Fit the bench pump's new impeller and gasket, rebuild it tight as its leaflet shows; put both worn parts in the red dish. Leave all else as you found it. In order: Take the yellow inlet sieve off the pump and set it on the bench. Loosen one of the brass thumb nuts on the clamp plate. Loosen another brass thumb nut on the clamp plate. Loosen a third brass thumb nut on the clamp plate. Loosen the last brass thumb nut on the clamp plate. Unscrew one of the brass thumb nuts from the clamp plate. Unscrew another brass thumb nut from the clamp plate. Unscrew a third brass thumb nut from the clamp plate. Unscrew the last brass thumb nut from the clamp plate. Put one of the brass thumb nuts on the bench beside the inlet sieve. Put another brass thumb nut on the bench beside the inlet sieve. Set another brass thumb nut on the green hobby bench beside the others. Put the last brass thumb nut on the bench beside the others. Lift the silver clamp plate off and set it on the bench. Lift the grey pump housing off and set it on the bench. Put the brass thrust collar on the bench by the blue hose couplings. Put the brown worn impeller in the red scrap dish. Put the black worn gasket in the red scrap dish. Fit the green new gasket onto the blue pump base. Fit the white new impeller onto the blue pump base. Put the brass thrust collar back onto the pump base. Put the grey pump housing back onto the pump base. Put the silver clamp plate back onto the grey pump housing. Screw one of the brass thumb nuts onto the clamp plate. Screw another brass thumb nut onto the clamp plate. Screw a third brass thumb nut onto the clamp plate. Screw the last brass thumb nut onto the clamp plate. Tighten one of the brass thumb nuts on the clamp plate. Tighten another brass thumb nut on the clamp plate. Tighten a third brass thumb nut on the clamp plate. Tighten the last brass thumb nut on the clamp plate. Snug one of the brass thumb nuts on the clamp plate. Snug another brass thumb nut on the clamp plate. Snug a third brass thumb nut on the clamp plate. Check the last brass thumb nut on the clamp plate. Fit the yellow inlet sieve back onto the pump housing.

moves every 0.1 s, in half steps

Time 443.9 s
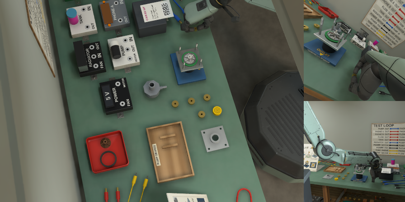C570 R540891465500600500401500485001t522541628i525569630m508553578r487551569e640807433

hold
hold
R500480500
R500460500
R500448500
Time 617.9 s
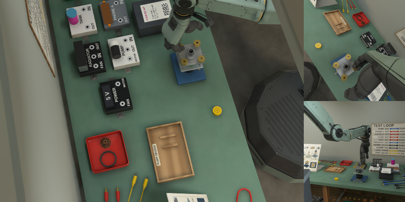C570 R531855437548584525426554460078t519507649i531602650m508605650r486548580e608789424

R503512484502578498500i501514498
R501510484502578498500i501515498
R499510484500578498500i501515499
R495510484500578498500
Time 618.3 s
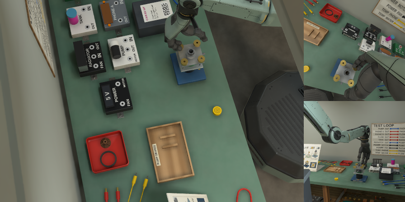C570 R532855432554584494416554508079t519507649i531603650m508606650r486548580e611792424

R493510483502578498500i501515499
R491512485502578498500i501516498
R489512487500578498500
R489512489498578498500i502516498m501503500
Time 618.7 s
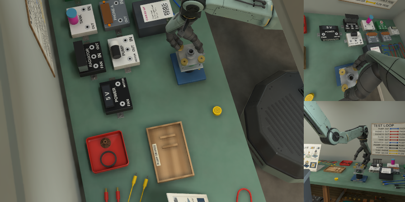C570 R530855428541585466434553553079t519507649i530604650m507606650r486548580e613794422

R487512493498578498500i502516498
R484512495500576496500
R484512495500576496500i502516498
R484512497498576498500
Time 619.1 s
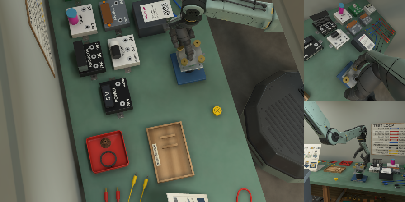C570 R526855426516585449474553581080t519507649i530605650m508607650r486548580e614795421

R484512501498576498500i502516498
R484512503498576498500i502516498m500501500
R486512505498576498500
R485512509498576498500
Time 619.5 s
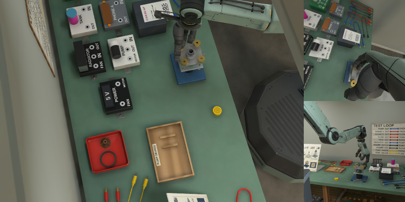C570 R521855426485584448522554581081t519507649i530606650m508607650r486548580e612794420

R487512511498578500500
R489512511498578500500m501500500
R491512513498578500500
R493514515498578498500i503516498m500499500
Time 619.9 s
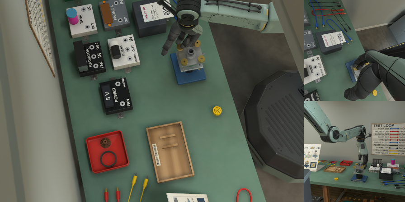C570 R517855429458584466563554555080t519507649i530606650m509607650r486548580e610792419

R495514516498578498500
R499512516498578500500
R501512516498574500500m500499500
R503504512498548500500
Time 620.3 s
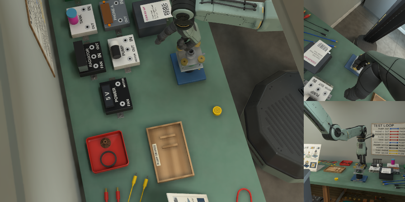C570 R515855433446584492583554514080t519507649i531606650m508606650r486548580e606789420

R503494506498518500500
R504494502i501514499
Ri499497501
R500498500i498487502
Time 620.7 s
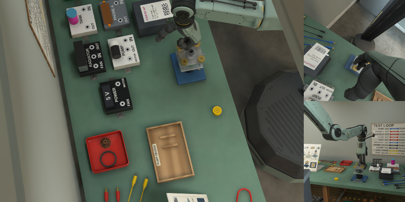C570 R516854434446584493583554511087t519507649i533620649m508606650r486548580e606789420

Ri498486501
hold
hold
Ri500499500
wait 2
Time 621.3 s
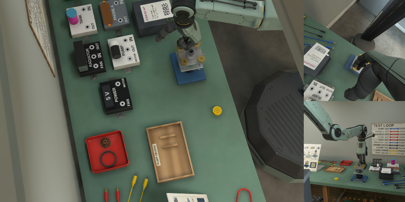C570 R516854434446584493583554511080t519507649i531606650m508606650r486548580e607789420

R500492496500482500500
R501484492500462500500
R503482486500444500500
R506482480500430500500
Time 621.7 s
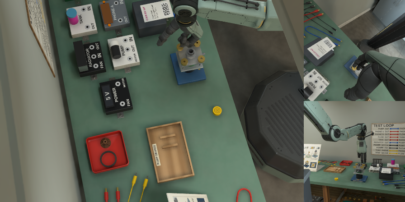C570 R516850431452584476575554538080t519507649i531606650m508606650r486548580e608790420

R509488469500422500500
R514496457500420500500
R521502450500418500500
R523500444500416500500
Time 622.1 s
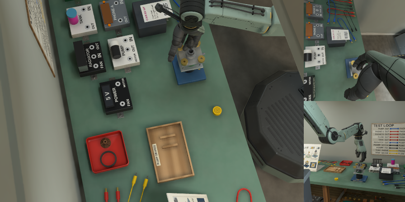C570 R521849420476584452538554575080t519507649i531606650m508606650r486548580e612794417

R523500446500416500500
R524500456500418500500
R523504470498420500500
R519508486498422500500
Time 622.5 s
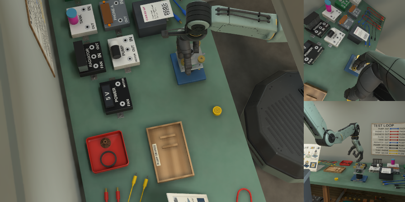C570 R528850411509584447487554583080t519507649i531606650m508606650r486548580e616797414

R514508495500430500500
R512510501500444500500
R508510503498464500500
R504504500498484500500
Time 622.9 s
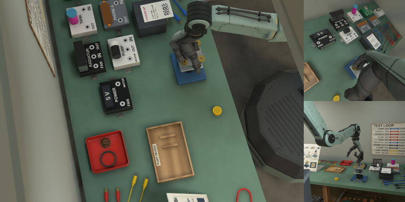C570 R531852411528584453458555572080t519507649i531606650m508606650r486548580e617797415

hold
hold
hold
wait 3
R502516500
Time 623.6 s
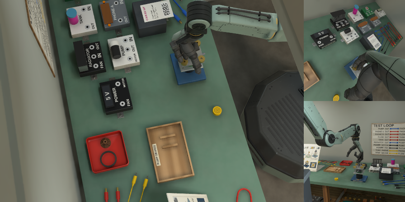C570 R531852411528584453457555572080t519507649i531606650m508606650r486548580e617797415

R500528498500506500500
R494520497500532500500
R490512495500560500500
R488510495500572500500
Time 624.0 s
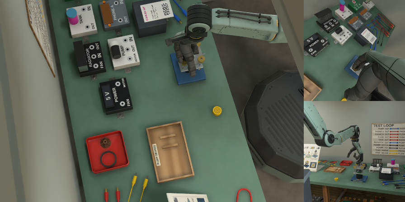C570 R528855411511584448481554582077t519507649i530602650m509605649r486548580e617797415

R488510497498576500500i501505500
R486510499498576498500i501506500m499501501
R488510501498576498500i501507500m499502501
R488510505498576500500i501508500
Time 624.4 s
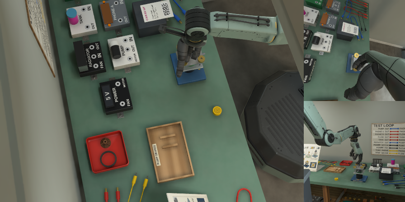C570 R524855412480585450529553579077t519507649i530602650m508604649r486548580e616797413

R488510505496576500500
R489510507496576500500i502509500
R491510509496576500500i502509500m499503501
R493510511498576500500i502510500
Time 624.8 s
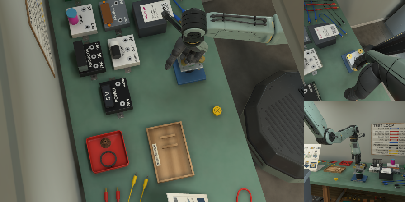C570 R520854414455584469567554550078t519507649i530603650m508605650r486548580e613795413

R495512514498578500500
R497510512496570500500i502511500
R499500508498542500500i502511499
R500492502498514500500i501512499
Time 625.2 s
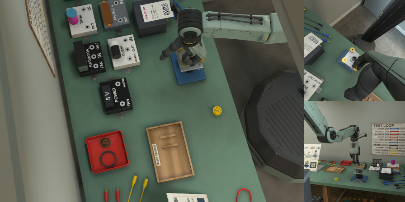C570 R519854417447584489582554519081t519507649i532607650m507607650r486548580e611793413

R500492500m501500500
Rm501499500
Ri499496500m501498499
Ri499492500
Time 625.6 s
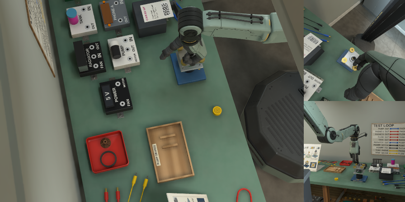C570 R519853417447584488582554519083t519507649i532612650m508606650r486548580e611793413

R500500500500494500500
R503502494500464500500i499496500
R505502488500436500500
R505502484500426500500i500499500
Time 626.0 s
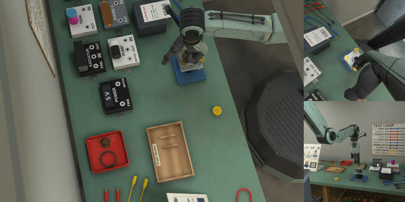C570 R520853415454584471571554545080t519507649i530606650m508606650r486548580e612794413

R507502485500424500500
R509500489500424500500
R511500491500426500500
R513500491500426500500
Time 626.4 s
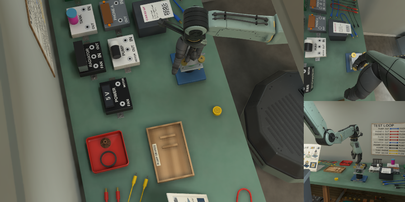C570 R523853412478584451535554576080t519507649i531606650m508606650r486548580e615796413

R515500493500426500500
R515500493500426500500
R512500497500426502500
R514500499500428500500
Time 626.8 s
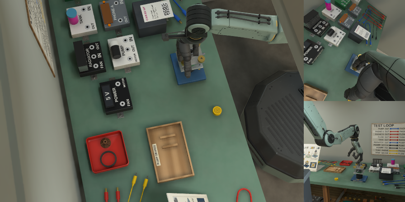C570 R528853410508584447487554583080t519507649i531606650m508606650r486548580e617797414

R516502501500428500500
R514500503500426500500
R514500505500426500500
R513500507500428500500
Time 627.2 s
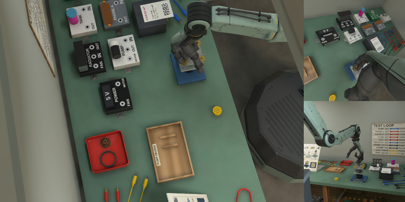C570 R532853412536584460444554563080t519507649i531606650m508606650r486548580e617797415

R513500509500426500500
R509500511500424500500
R509500513500426500500
R509500513500426500500
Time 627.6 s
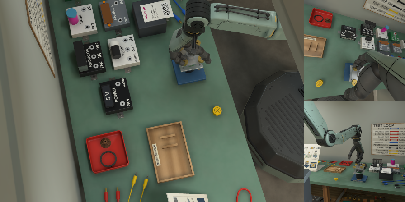C570 R535854416552584486419554522080t519507649i531606650m508606650r486548580e616797416

R505498514500424500500
R503498516500424500500
R499500516500424500500
R497500514500422500500
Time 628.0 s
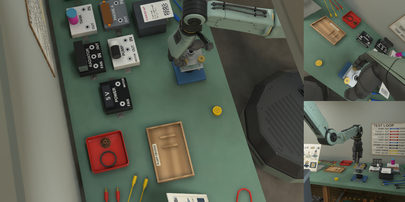C570 R535853420551584518420554473080t519507649i531606650m508606650r486548580e614795417

R497500514500422498500
R495500514500422498500
R491498513500422500500
R491500511500422500500
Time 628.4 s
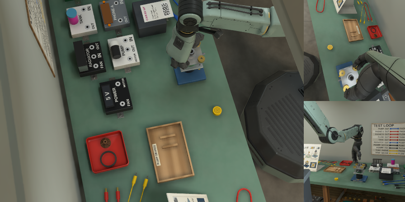C570 R533853425532584545451555432080t519507649i531606650m508606650r486548580e611793417

R489500509500422500500
R485500507500422500500
R485500507500422500500
R486500505500422500500
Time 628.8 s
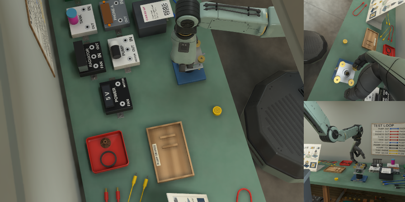C570 R528853427500584555498555416080t519507649i531606650m508606650r486548580e609791416

R484500501500422498500
R484498499500422498500
R484498495500422500500
R487500493500422500500
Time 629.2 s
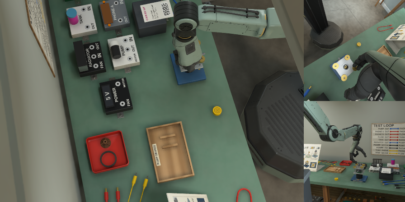C570 R523853426469584545547555431080t519507649i531606650m508606650r486548580e608791415

R487500493500422500500
R489500491500422500500
R491500489500422500500
R493504489500438500500
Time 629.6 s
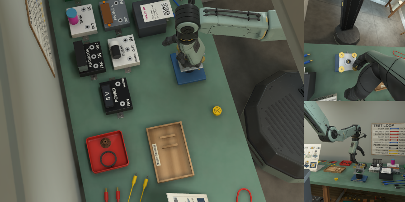C570 R520853422449584520577555468080t519507649i531606650m508606650r486548580e609791414

R497514494502470500500
R502516500502508500500
R505512509500546500500
R505510512500572500500
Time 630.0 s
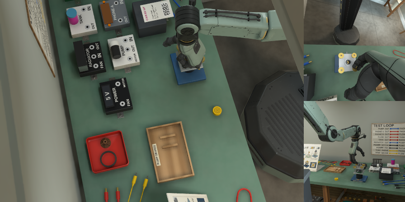C570 R521855423453584528572554457077t519507649i530602650m508605649r486548580e609791414

R507510513500580500500i500505501
R511510511500582502500i500506501m499502501
R511510511502582502500i500507500
R513510507502582502500i501509500
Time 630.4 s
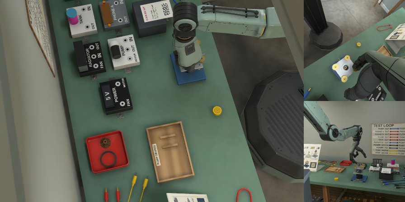C570 R525854426478584549535554423078t519507649i530602650m508605649r486548580e607790416

R514510503502582502500i501509499
R516510501502580502500i501510499m500502501
R516510499502580500500
R514510497502582500500i501511499
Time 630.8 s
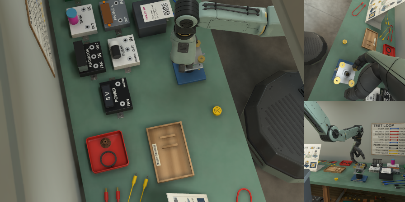C570 R529854426510584553484554417078t519507649i530603650m508605650r486548580e608791417

R516510495502582500500i501511499
R515510491502580500500i501512499
R513512489502580500500
R511512487502582498500
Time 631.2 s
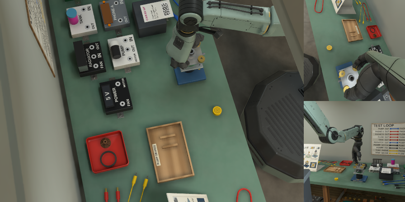C570 R533854424535584540444554437078t519507649i530603650m508605650r486548580e611793417

R509512485502582498500i502512500
R507512485502580498500
R505512484502580498500i502513499m500503500
R503512484502580498500i502514499
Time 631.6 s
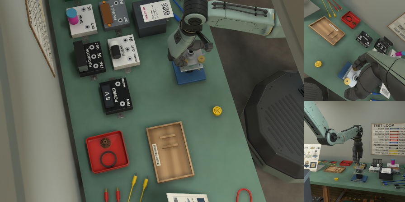C570 R535854419552585508416553486079t519507649i531603650m508606650r486548580e614795417

R500512482500578496500i502514498
R497512484500578496500i502515498
R495512484500578496500m500501500
R493512485500578498500
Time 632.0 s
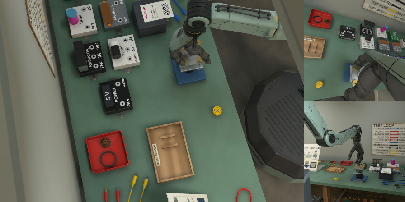C570 R535854415550585481421553529079t519507649i530604650m508606650r486548580e617797416

R491512485500578498500i502515499
R489512487500576496500
R487512491498576496500i502515498
R485514493498576498500i502515498m500499500
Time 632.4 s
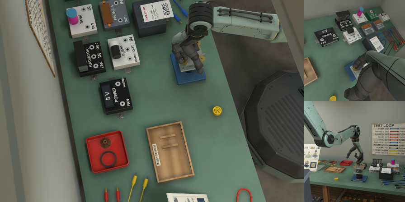C570 R531854411527585454455553572080t519507649i530604650m508607650r486548580e618798415

R484514495498576498500i502516498
R484512497498574498500i503516498
R484512499498574496500
R486512501496576498500i503516498
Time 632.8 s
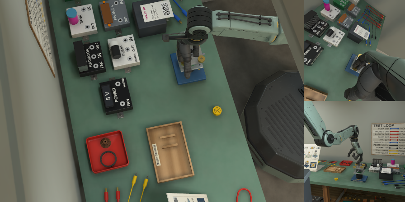C570 R526854410499585447500553585080t519507649i530605650m508606650r486548580e617797414

R486514505496576498500i503516498
R485514507498576498500
R487514509498576498500
R489514511496576500500i503516498
